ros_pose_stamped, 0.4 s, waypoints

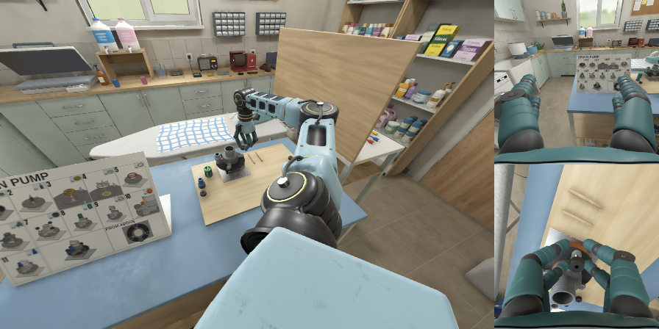R 356 -651 971, 0 -1 -100, -96 30 0, 17, tips 18 -17 131, 19 17 131, -19 18 131, -19 -18 131. L 369 361 1201, 78 -63 -7, -63 -77 -6, 112, tips 19 66 131, 19 -66 131, -19 -66 131, -19 66 131. Base. Head -65 42. Camera 86 -77 1422, 31 -67 -67, -91 -42 0
right_pose: {position: {x: 0.3563, y: -0.6510, z: 0.9706}, orientation: {x: 0.594, y: -0.805, z: 0.003, w: 0.002}}
right_gripper: {position: 0.0173}
right_thumb: {thumb_x: 0.0185, thumb_y: -0.0166, thumb_z: 0.1309}
right_index: {index_x: 0.0186, index_y: 0.0169, index_z: 0.1307}
right_middle: {middle_x: -0.0186, middle_y: 0.0179, middle_z: 0.1312}
right_ring: {ring_x: -0.0186, ring_y: -0.0181, ring_z: 0.1312}
left_pose: {position: {x: 0.3694, y: 0.3614, z: 1.2013}, orientation: {x: 0.682, y: -0.266, z: 0.649, w: 0.206}}
left_gripper: {position: 0.1117}
left_thumb: {thumb_x: 0.0186, thumb_y: 0.0661, thumb_z: 0.1310}
left_index: {index_x: 0.0186, index_y: -0.0661, index_z: 0.1310}
left_middle: {middle_x: -0.0186, middle_y: -0.0661, middle_z: 0.1310}
left_ring: {ring_x: -0.0186, ring_y: 0.0662, ring_z: 0.1310}
base: {forward: 0.0000, left: 0.0000, turn_left: 0.000}
head: {pan: -1.141, tilt: 0.736}

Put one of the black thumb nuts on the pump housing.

right_pose: {position: {x: 0.3628, y: -0.6409, z: 0.9772}, orientation: {x: 0.647, y: -0.762, z: -0.001, w: 0.001}}
right_gripper: {position: 0.0177}
right_thumb: {thumb_x: 0.0183, thumb_y: -0.0162, thumb_z: 0.1314}
right_index: {index_x: 0.0186, index_y: 0.0171, index_z: 0.1308}
right_middle: {middle_x: -0.0186, middle_y: 0.0094, middle_z: 0.1283}
right_ring: {ring_x: -0.0186, ring_y: -0.0086, ring_z: 0.1288}
left_pose: {position: {x: 0.3693, y: 0.3611, z: 1.2014}, orientation: {x: 0.681, y: -0.266, z: 0.650, w: 0.207}}
base: {forward: 0.0002, left: 0.0005, turn_left: 0.001}
head: {pan: -1.138, tilt: 0.736}
